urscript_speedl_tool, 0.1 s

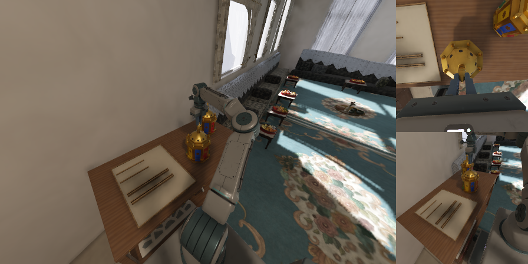R 12 489 726, -2 100 1, 73 1 68, 13. Base. Camera 796, 1 61 79, 100 -1 0

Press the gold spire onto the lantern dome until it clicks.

speedl(in_tool([0.000, 0.001, 0.057, 0.00, 0.00, 0.00]), a=5)
rq_move(255)
set_base([0.000, 0.000, 0.00])
